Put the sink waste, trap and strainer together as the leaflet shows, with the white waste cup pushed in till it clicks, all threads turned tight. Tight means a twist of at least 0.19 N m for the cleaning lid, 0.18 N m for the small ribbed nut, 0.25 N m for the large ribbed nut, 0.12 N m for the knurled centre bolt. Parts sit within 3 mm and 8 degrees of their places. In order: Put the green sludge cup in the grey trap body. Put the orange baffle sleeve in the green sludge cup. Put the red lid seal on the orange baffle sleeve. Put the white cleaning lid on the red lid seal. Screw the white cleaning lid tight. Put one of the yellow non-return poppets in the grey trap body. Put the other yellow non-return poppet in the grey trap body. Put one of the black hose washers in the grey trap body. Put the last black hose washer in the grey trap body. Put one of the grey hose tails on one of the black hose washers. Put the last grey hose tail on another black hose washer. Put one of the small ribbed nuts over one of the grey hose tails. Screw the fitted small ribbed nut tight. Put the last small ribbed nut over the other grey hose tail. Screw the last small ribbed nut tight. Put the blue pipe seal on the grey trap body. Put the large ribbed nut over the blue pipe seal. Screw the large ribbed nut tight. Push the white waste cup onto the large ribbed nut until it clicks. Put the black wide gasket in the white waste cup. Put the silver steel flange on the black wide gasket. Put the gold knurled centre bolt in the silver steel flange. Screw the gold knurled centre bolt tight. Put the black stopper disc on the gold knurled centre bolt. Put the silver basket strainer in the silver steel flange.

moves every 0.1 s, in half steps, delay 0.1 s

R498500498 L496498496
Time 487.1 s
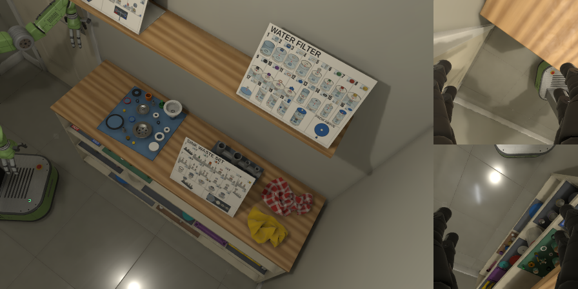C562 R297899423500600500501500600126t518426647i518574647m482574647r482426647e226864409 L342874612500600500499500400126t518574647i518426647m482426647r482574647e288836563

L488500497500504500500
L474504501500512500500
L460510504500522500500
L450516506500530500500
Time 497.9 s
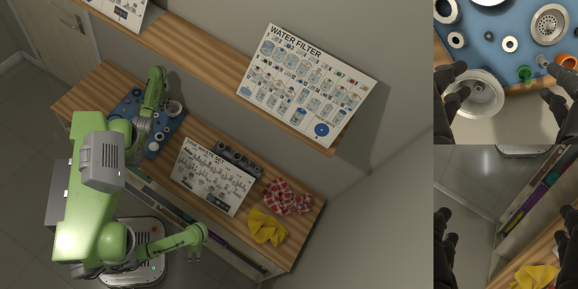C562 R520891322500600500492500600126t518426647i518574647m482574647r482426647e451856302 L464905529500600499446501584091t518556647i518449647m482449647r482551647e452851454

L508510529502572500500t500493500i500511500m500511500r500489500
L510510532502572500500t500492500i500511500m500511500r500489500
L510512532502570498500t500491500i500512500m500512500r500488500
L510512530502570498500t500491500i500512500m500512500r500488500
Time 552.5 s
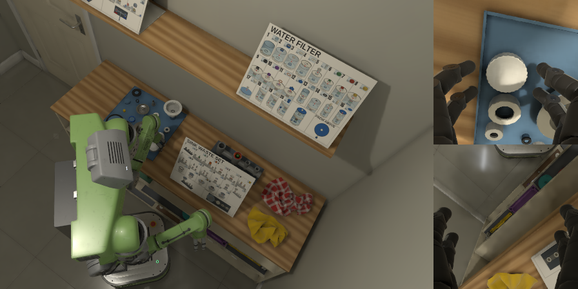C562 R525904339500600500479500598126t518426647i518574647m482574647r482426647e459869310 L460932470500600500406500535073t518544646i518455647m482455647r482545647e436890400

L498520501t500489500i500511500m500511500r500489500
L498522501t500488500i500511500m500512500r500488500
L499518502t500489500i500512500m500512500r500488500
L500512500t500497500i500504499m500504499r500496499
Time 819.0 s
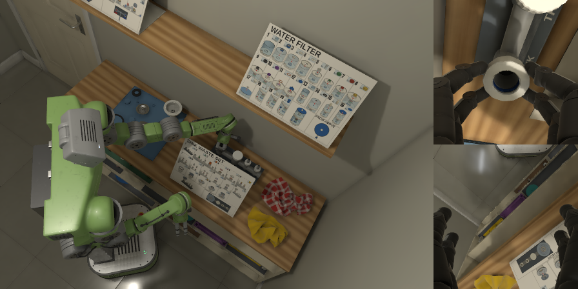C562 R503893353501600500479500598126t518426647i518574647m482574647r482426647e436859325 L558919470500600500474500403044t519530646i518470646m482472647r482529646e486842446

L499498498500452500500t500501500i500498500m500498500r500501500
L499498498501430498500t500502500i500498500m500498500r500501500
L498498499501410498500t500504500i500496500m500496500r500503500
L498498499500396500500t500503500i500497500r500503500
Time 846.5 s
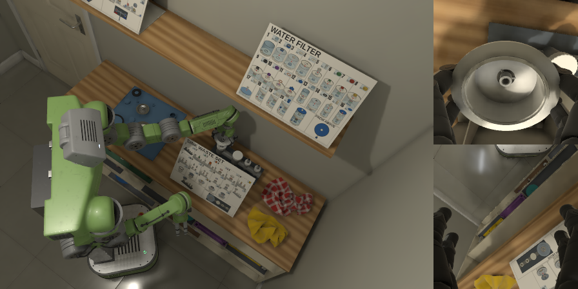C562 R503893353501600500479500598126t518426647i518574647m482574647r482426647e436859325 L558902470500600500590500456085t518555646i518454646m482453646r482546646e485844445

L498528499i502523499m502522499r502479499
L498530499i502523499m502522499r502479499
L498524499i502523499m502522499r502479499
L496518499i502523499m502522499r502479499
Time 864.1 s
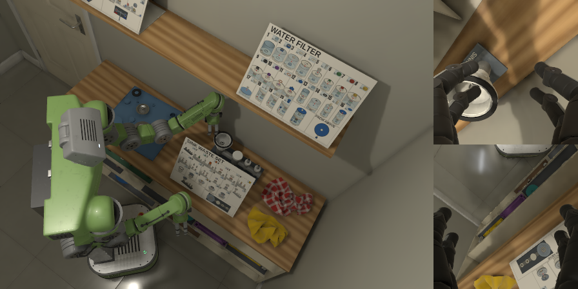C562 R503894353500600500479500598126t518426647i518574647m482574647r482426647e436859325 L533893484501600500483500599078t519548647i518453647m482453647r482547647e467859450

L391522512t500518500i500481500m500481500r500519500
L393530512t500513500i500485500m500485500r500515500
L397536513t500508499m500491499
L397536513r500503500
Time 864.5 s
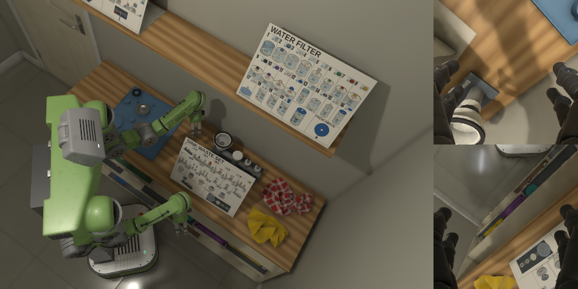C562 R503894353500600500479500598126t518426647i518574647m482574647r482426647e436859325 L511898487501600500483500599121t519568647i518431647m482431647r482569647e449865446

L397538513
L397538513
L397540511
L395542511
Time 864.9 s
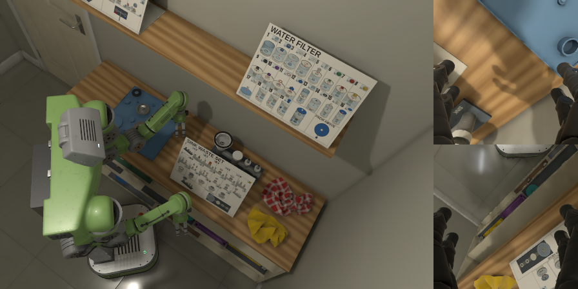C562 R503894353500600500479500598126t518426647i518574647m482574647r482426647e436859325 L492905490501600500483500599124t519570646i518430647m482430646r482570647e438870441

L398544509
L400546508
L400546510
L400544510
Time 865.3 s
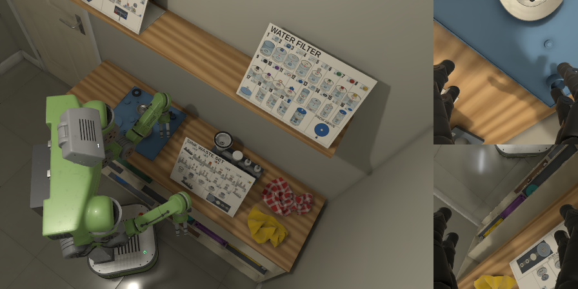C562 R503894353500600500479500598126t518426647i518574647m482574647r482426647e437859325 L468915493501600500483500599124t519570646i518430647m482430646r482570647e424878432

L404540509
L411538507
L426532505
L443526505
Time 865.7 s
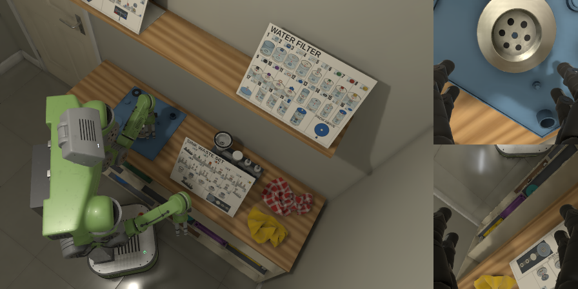C562 R503894353501600500479500598126t518426647i518574647m482574647r482426647e437859325 L450923495501600500483500599124t519570646i518430647m482430646r482570647e419881427

L458518503
L473512501
L485506500
hold
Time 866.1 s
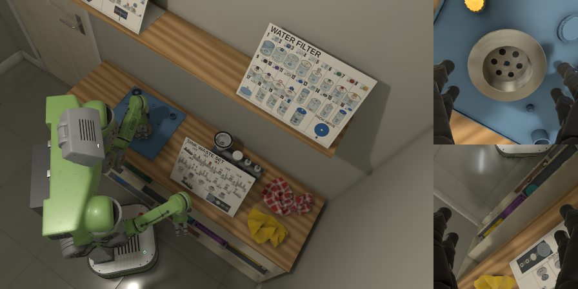C562 R503894353501600500479500598126t518426647i518574647m482574647r482426647e437859325 L440928496500600500483500599124t519570646i518430647m482430646r482570647e417882424

L498498499500498500500
hold
L500500500
L500508500
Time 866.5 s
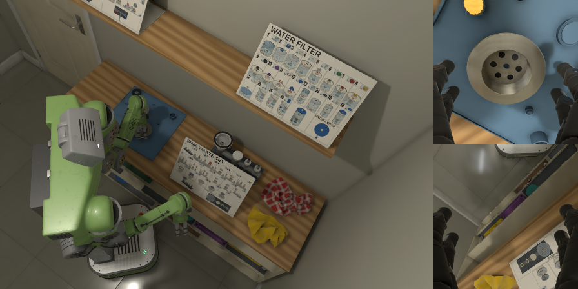C562 R503894353501600500479500598126t518426647i518574647m482574647r482426647e437859325 L440928496500600500482500598124t519570646i518430647m482430646r482570647e417882424

L500516500
L498520499
L499518498
L498512499
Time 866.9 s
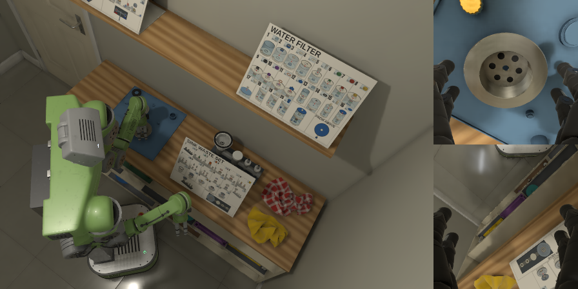C562 R503894353501600500479500598126t518426647i518574647m482574647r482426647e437859325 L440931496500600500482501598124t519570646i518430647m482430646r482570647e417884424

L500506500
hold
hold
hold
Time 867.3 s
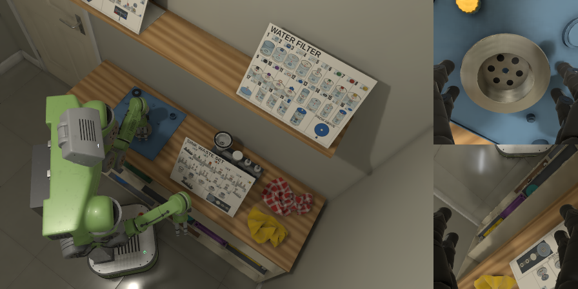C562 R503894353501600500479500598126t518426647i518574647m482574647r482426647e437859325 L440933496500600500482500598124t519570646i518430647m482430646r482570647e417884424

hold
hold
L499500498
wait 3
Lt499492500i500505499m500506500r500495499
Lt499487500i500510499m500512500r500489499
Li500511500m500512500r500489500
Lt500500501i500502501m500503501r500498501
Lt500499501i500504502m500505502r500496502
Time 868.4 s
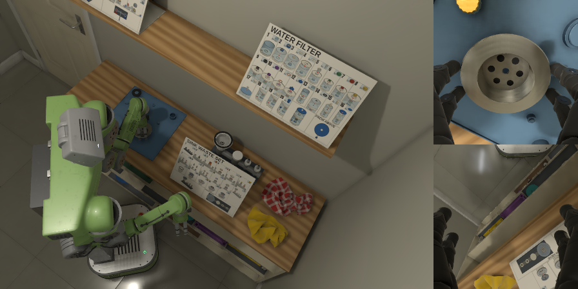C562 R503894353501600500479500598126t518426647i518574647m482574647r482426647e437859325 L440933496500600500482500598106t518561646i518438647m482439646r482561646e417884424

Lt500497501i500506502m500507502r500493502
Lt500494501i500509502m500509502r500491502
Li500508501m500509501r500492501
Lt500495501m500509501
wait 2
L500492500
L500484500
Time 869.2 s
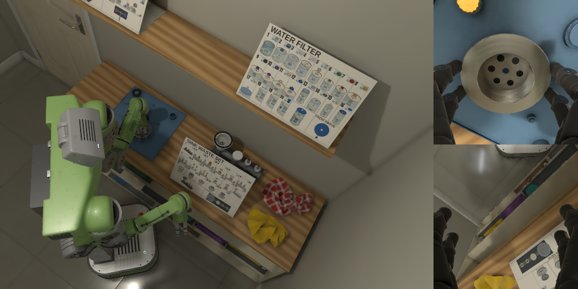C562 R503894353501600500479500598126t518426647i518574647m482574647r482426647e437859325 L440933496500600500482500598104t518560647i518440648m482440647r482560648e417884424

L500474500
L499468498
L499470498
L499478498
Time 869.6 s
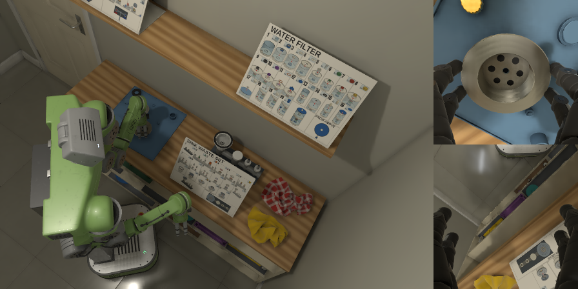C562 R503894353501600500479500598126t518426647i518574647m482574647r482426647e437859325 L440928496500600500482500598104t518560647i518440648m482440647r482560648e417882424

L500488500
L498494499
hold
hold
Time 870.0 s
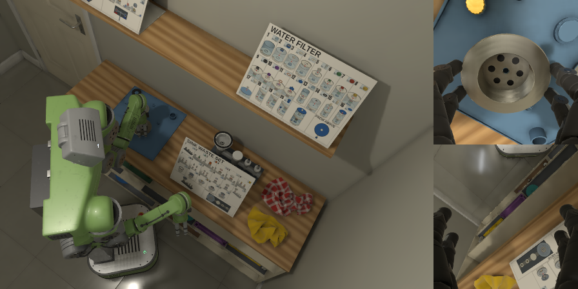C562 R503894353501600500479500598126t518426647i518574647m482574647r482426647e437859325 L440925496500600500482500598104t518560647i518440648m482440647r482560648e417881425

L507494498
L516490496
L530482496500502500500
L543474495
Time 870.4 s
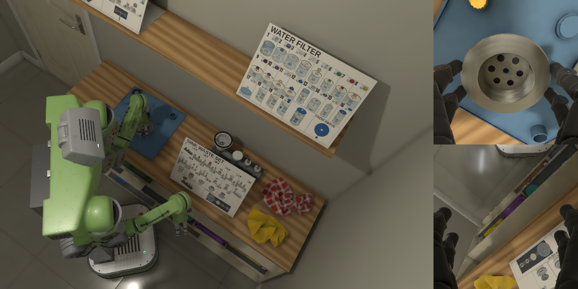C562 R503894353501600500479500598126t518426647i518574647m482574647r482426647e437859325 L444924495500600500483500598104t518560647i518440648m482440647r482560648e418881426

L560466492
L575460491
L586454490500502500500
L592450488
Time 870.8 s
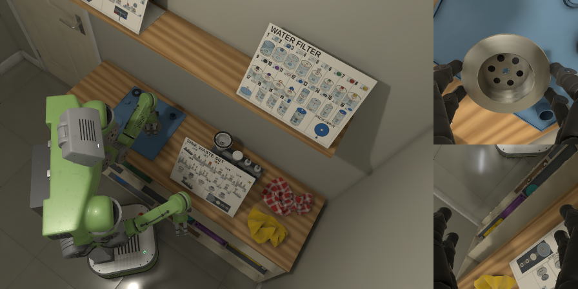C562 R503894353501600500479500598126t518426647i518574647m482574647r482426647e437859325 L459916494499600500483500599104t518560647i518440648m482440647r482560648e422877431

L597448487501502498500
L595450487
L595450487501502498500
L595448485
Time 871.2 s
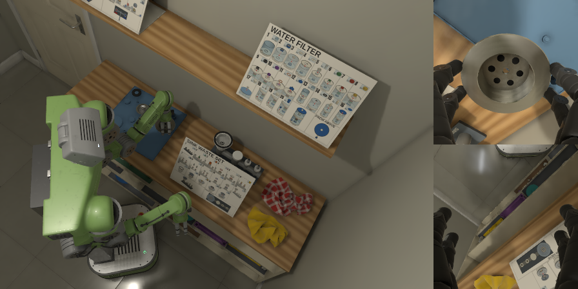C562 R503894353501600500479500598126t518426647i518574647m482574647r482426647e437859325 L480905491499600500485500599104t518560647i518440648m482440647r482560648e432870438

L594450482499502498500
L595452480
L595454478501502498500
L596454476
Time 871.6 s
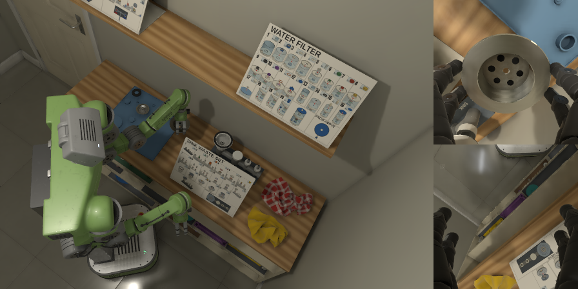C562 R503894353501600500479500598126t518426647i518574647m482574647r482426647e436859325 L499897488499600500486500599104t518560647i518440648m482440647r482560648e441863442

L597460473501502498500
L599466471
L600474467501502498500
L600482467
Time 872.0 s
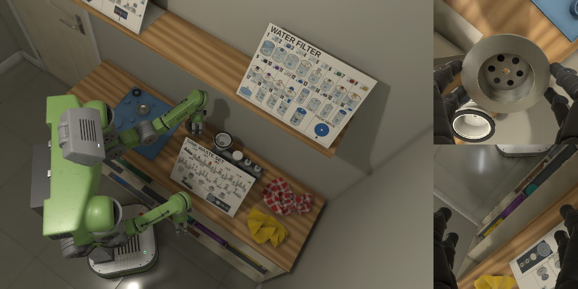C562 R503894353501600500479500598126t518426647i518574647m482574647r482426647e436859325 L523889481499600500487500599104t518560647i518440648m482440647r482560648e460853446

L601490465
L599498465501502496500
L594502468
L587506472501502496500
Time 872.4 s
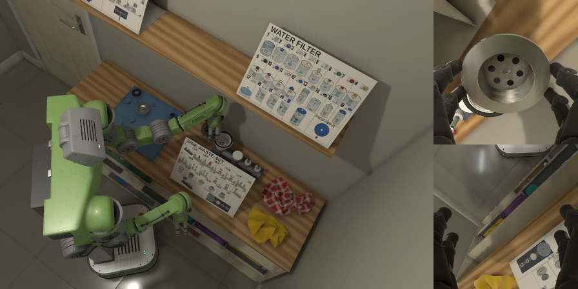C562 R503894353501600500479500598126t518426647i518574647m482574647r482426647e436859325 L542888475498600500488500599104t518560647i518440648m482440647r482560648e473851447

L571506476
L555506480
L534508489
L518508495499502496500
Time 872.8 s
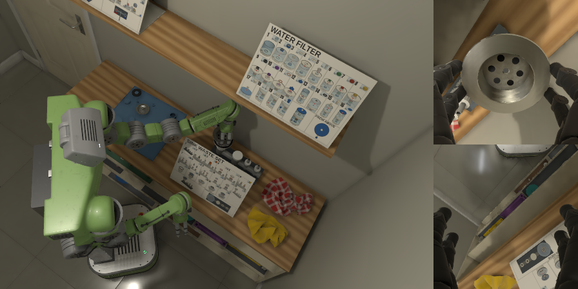C562 R503894353501600500479500598126t518426647i518574647m482574647r482426647e436859325 L557890470499600500489500599104t518560647i518440648m482440647r482560648e486844445

L504506499
L498502499
hold
hold
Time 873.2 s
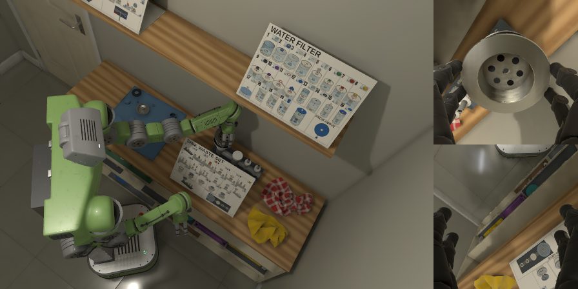C562 R503894353501600500479500598126t518426647i518574647m482574647r482426647e436859325 L558891470500600500490500599104t518560647i518440648m482440647r482560648e487845445

hold
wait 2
L496496501
hold
hold
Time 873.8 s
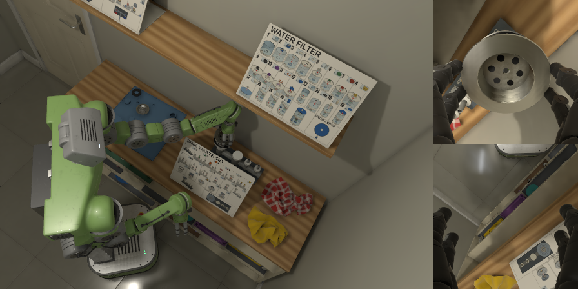C562 R503894353501600500479500598126t518426647i518574647m482574647r482426647e436859325 L558891470500600500489500599104t518560647i518440648m482440647r482560648e486845446

hold
L497502497
L495508496
L495514496502500501500
L497516497
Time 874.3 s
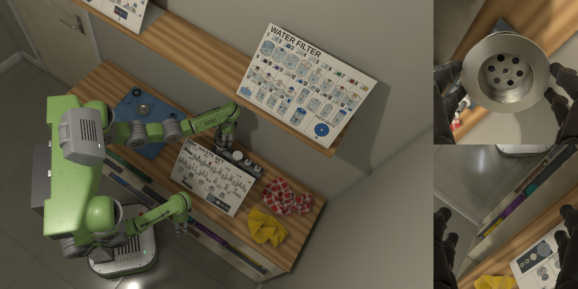C562 R503894353501600500479500598126t518426647i518574647m482574647r482426647e436859325 L558893470500600500489500599104t518560647i518440648m482440647r482560648e486846445

L497512497
L497508497
hold
hold
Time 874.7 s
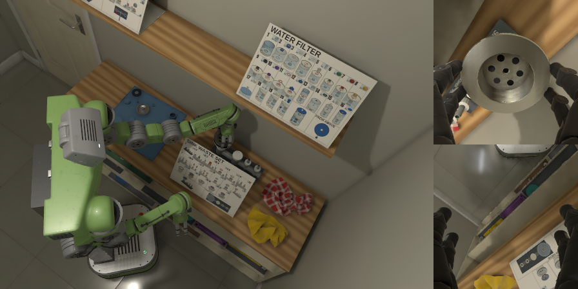C562 R503894353501600500479500598126t518426647i518574647m482574647r482426647e436859325 L558896470500600500489500599104t518560647i518440648m482440647r482560648e486847445

hold
L498504499
L498510501
L498516499
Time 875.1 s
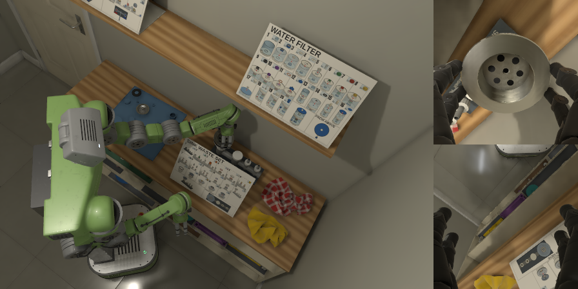C562 R503894353501600500479500598126t518426647i518574647m482574647r482426647e436859325 L558897470500600501489499599104t518560647i518440648m482440647r482560648e486848445

L496520499
L496516499
L496510499
hold
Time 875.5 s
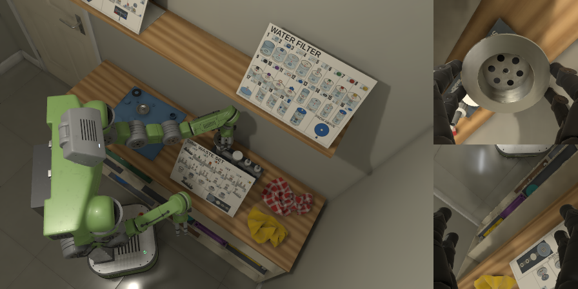C562 R503894353501600500479500598126t518426647i518574647m482574647r482426647e436859325 L558901470500600501490499599104t518560647i518440648m482440647r482560648e485849445

hold
hold
L499498498500498500500t500497500i500503500m500504500r500496500
Lt500501500i500500501m500500501r500500501
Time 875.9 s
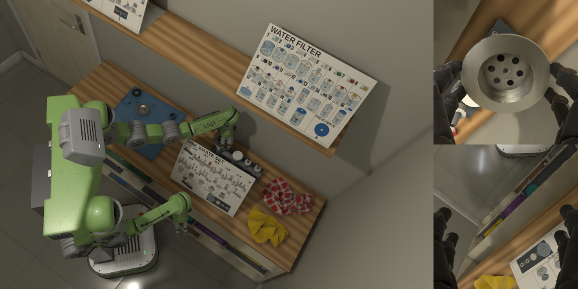C562 R503894353501600500479500598126t518426647i518574647m482574647r482426647e436859325 L558901470500600500489500599104t518560647i518440648m482440647r482560648e485849445

Li500499500m500499500r500501500
L496496499500502500500t500502500i500499500m500498500r500502500
L496490499t500502500i500498500m500498500r500502500
L496484499t500503500i500497500m500497500r500503500
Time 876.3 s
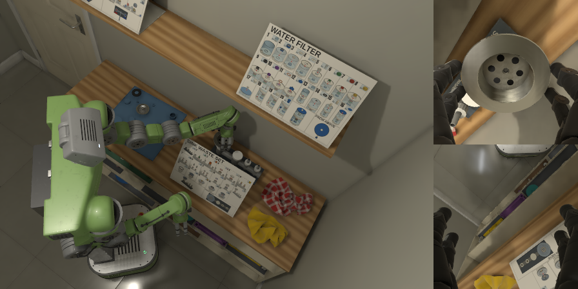C562 R503894353501600500479500598126t518426647i518574647m482574647r482426647e436859325 L558900470500600500489500599108t518563647i518438648m482438647r482562648e485849445

L496476499t500505500i500494500m500495500r500505500
L498474499i500496499
L498480499m500497499r500503499
Li500499499
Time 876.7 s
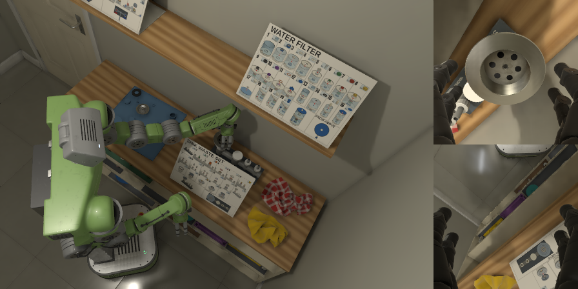C562 R503894353501600500479500598126t518426647i518574647m482574647r482426647e436859325 L558896470500600500489500599118t518568647i518433647m482433647r482567647e486847445

hold
Lm500499500
L496498499t500496500i500502500m500503500r500498500
L484494504t500491499i500508500m500509500r500492500
L468490510500498500500t500489499i500511500m500512500r500488500
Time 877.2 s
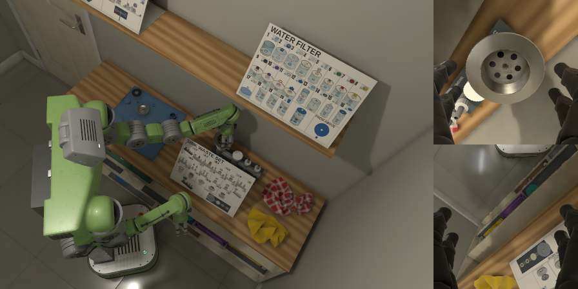C562 R503894353500600500479500598126t518426647i518574647m482574647r482426647e436859325 L557896470500600500489500599112t518563647i518435647m482436647r482565647e485848445

L452488516500496500500t500491500i500511500m500512500r500489500
L436488522500496500500t500494500i500511500m500512500r500489500
L419488530500494500500t500495500i500511500m500512500r500488500
L406490534499494502500t500495500i500511500m500512500r500488500
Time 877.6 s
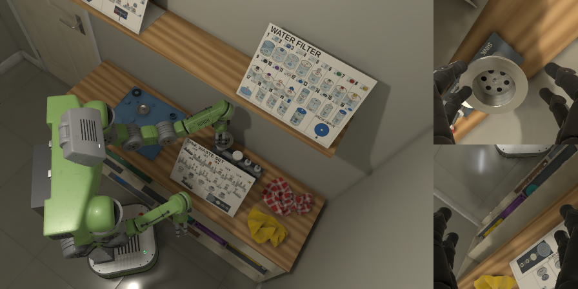C562 R503894353500600500479500598126t518426647i518574647m482574647r482426647e436859325 L547894474501600500487500599091t518554647i518447647m482449647r482553647e479853446

L399496537499494502500t500494500i500511500m500512500r500488500
L398502538499494502500t500493500i500511500m500512500r500488500
L398512538499492502500t500492500i500512500m500512500r500488500
L401522537499492504500t500491500i500512500m500512500r500488500
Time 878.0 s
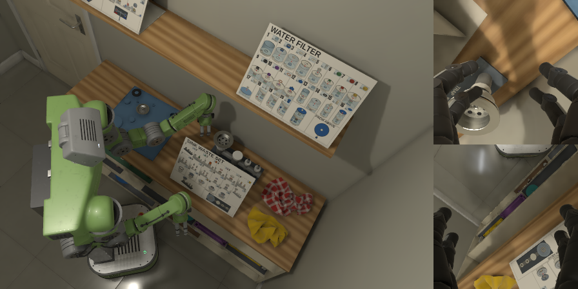C562 R503894353500600500479500598126t518426647i518574647m482574647r482426647e436859325 L523894483501600500481500598067t518545647i518462647m482465647r482536647e460860447

L401530535499492504500t500491500i500512500m500510500r500489500
L400532531499494502500t500489500i500506500m500505500r500495500
L398532526499494502500t500488500i500506500m500504500r500495500
L397532520501492502500t500488500
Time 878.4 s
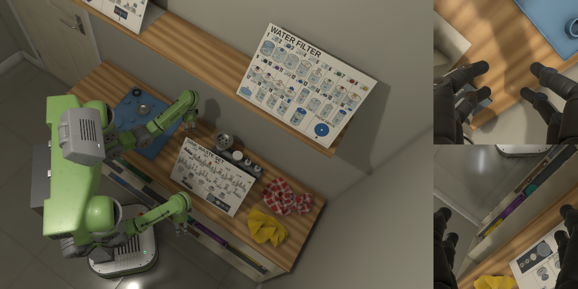C562 R503894353500600500479500598126t518426647i518574647m482574647r482426647e436859325 L505900489501600500477500597047t518535647i518472647m482473647r482528647e449865446

L397534513501492502500t500491498i500517496m500516496r500483496
L396536509499492502500t500498500i500501500m500501500r500499500
L395536504499492502500t500499500
L396538503499494502500
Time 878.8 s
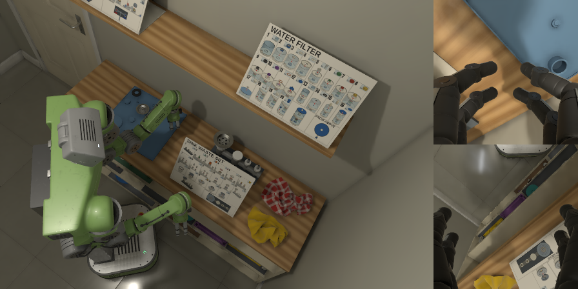C562 R503894353500600500479500598126t518426647i518574647m482574647r482426647e436859325 L481908492501600500470500596031t518526646i518478646m482479646r482521646e432873439

L396538501499494502500
L396538501499492502500
L396538501501492502500
L397538499501492502500
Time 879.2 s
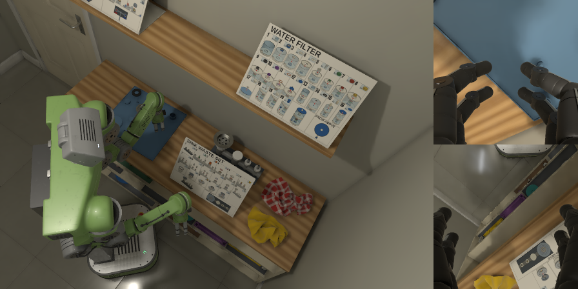C562 R503894353500600500479500598126t518426647i518574647m482574647r482426647e437859325 L462915493501600500466500594034t518525646i518475647m482476647r482525647e423877432

L397538497499494502500
L398538493499494502500
L405534482499494502500
L414530472499492502500
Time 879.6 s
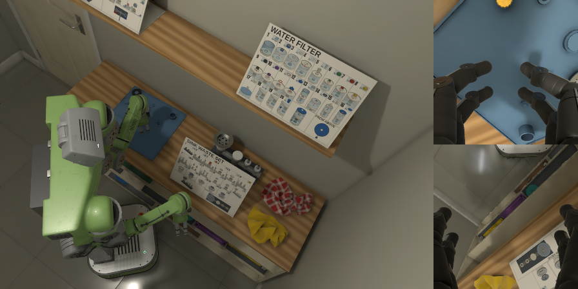C562 R503894353501600500479500598126t518426647i518574647m482574647r482426647e437859325 L438924491501600500461500592034t518525646i518475647m482476647r482525647e416882420

L430524466
L447518467501496502500
L464512472501496502500
L476506481
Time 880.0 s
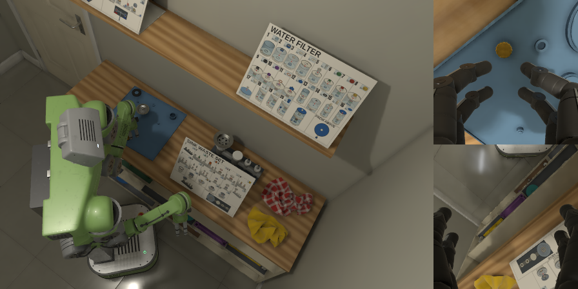C562 R503894353501600500479500598126t518426647i518574647m482574647r482426647e437859325 L426928485501600501458500591034t518525646i518475647m482476647r482525647e414882410

L488504491
hold
hold
hold
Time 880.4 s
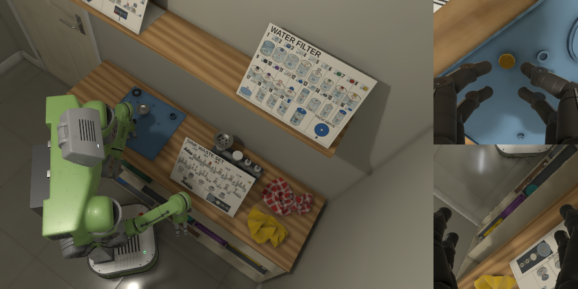C562 R503894353501600500479500598126t518426647i518574647m482574647r482426647e437859325 L425928484500600500457500590034t518525646i518475647m482476647r482525647e414882409

hold
hold
hold
L500500500
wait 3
L500508500t500496500i500506500m500505500r500495500
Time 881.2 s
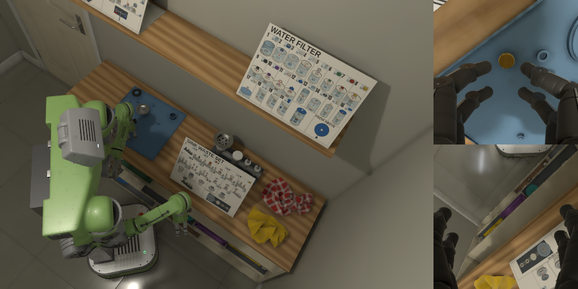C562 R503894353501600500479500598126t518426647i518574647m482574647r482426647e437859325 L425928484500600500457500590034t518525646i518475647m482476647r482525647e414882409

L500518500
L500522500t500495500m500505500r500495500
L500518500t500496500i500506500m500505500r500495500
L500512500t500496500i500506500m500505500r500495500
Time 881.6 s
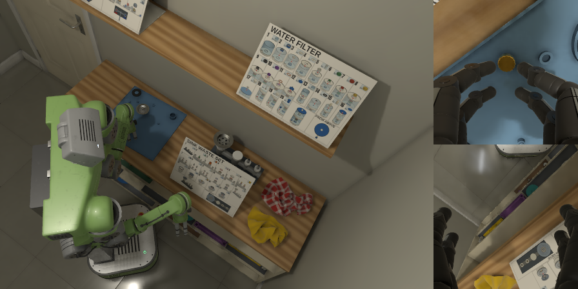C562 R503894353501600500479500598126t518426647i518574647m482574647r482426647e437859325 L425932484500600500457500590022t518520646i518481647m482481647r482519647e414883409

L498506499t500496500i500506500m500505500r500495500
L498502499t500496500i500506500m500505500r500494500
Lt500496500i500501500m500505500r500495500
Lt500498500m500505500r500494500
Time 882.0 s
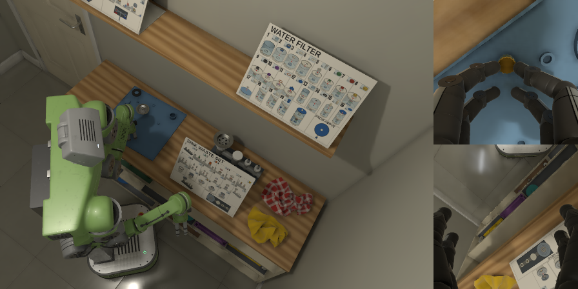C562 R503894353501600500479500598126t518426647i518574647m482574647r482426647e437859325 L425933484500600500457500590014t518516647i518486647m482486647r482514647e414884409

Lt500501500i500500499m500505500r500494500
Lm500505500r500494500
Lm500505500r500494500
Lm500503500r500498500
